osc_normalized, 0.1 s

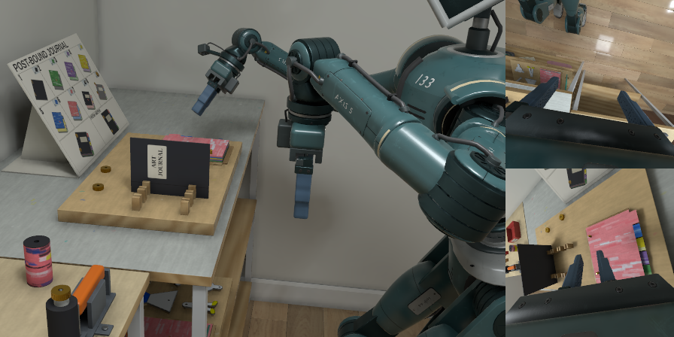R 601 -270 148, 49 38 -79, 2 -91 -42, 26. L 320 305 201, -1 -2 -100, 0 100 -2, 110. Base. Camera 315 1182 586, 9 -92 -37, -99 -12 5

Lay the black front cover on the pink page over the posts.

[0.001, 0.137, 0.030, -0.055, 0.002, -0.001, 0.53, 0.000, 0.000, 0.000, 0.000, 0.000, 0.000, -1.00, 0.000, 0.000, 0.000]
